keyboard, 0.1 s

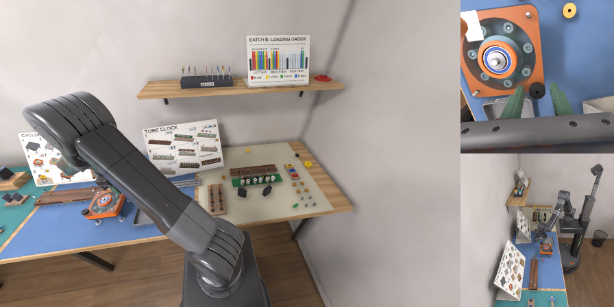R -529 613 444, 1 100 0, -13 0 99, 40. Base. Head -9 41. Camera 723, 0 66 75, 100 0 0

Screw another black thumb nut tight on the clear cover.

> x7
